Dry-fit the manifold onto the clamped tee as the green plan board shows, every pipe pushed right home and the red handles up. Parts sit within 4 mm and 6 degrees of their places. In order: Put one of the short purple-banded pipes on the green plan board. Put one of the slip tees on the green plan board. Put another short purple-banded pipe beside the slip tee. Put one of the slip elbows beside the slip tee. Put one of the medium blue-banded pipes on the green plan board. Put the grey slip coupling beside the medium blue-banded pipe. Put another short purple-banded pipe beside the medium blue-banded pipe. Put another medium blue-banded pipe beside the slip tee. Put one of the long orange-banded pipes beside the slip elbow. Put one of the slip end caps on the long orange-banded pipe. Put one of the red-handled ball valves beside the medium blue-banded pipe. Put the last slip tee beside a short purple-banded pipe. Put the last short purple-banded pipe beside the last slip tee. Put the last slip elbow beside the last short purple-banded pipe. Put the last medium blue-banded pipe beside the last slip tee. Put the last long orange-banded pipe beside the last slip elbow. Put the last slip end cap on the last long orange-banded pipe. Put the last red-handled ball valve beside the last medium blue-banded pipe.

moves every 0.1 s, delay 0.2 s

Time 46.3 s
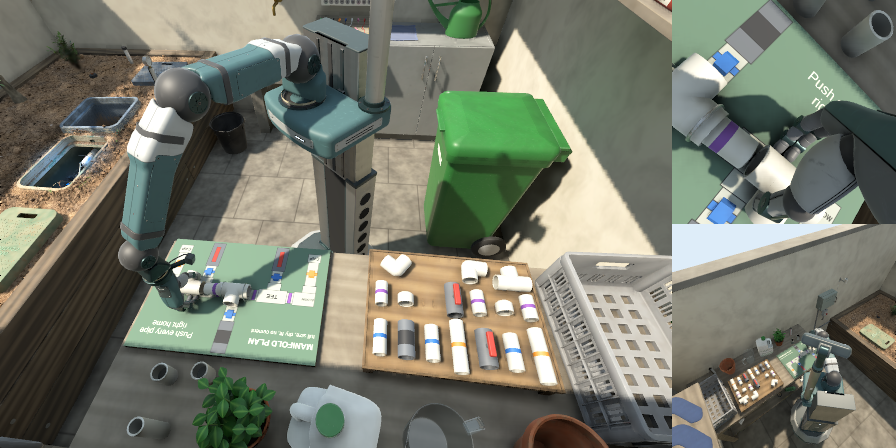C552 R393702347507580560490560421047t516515625i524577625m507578625e424580390

Rt499505500i500495500m500495500
Ri500495500m500495500
Ri500499500m500499500
Rt501508498i499498499m500498499
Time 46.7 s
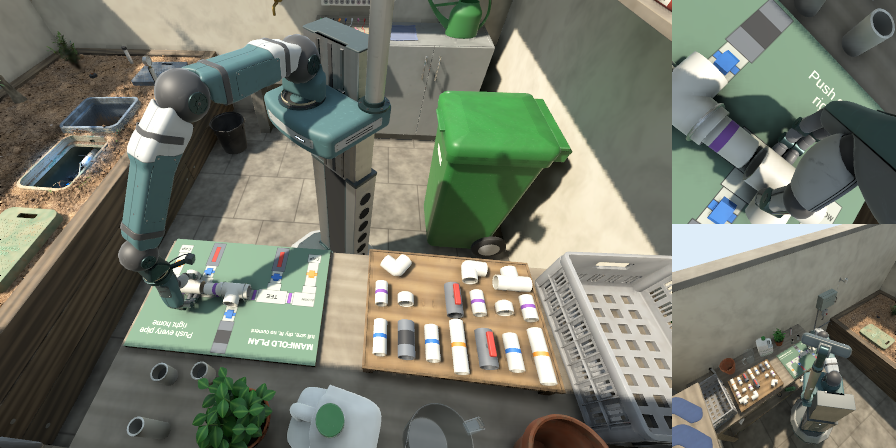C552 R393703347507580560490560421037t515520625i524572626m507572625e424580390

Rt502514497i499496499m499496498
Ri499494499m499494498
Rt501513497i499492499m500492498
hold
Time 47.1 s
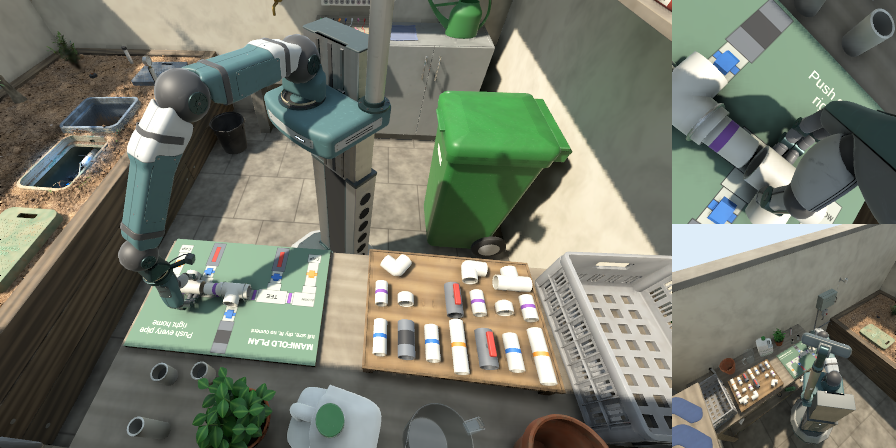C552 R393703347507580560490560421035t516522624i524572625m506572625e424580390

hold
hold
R503500500
R506501500500499500500
R506501500
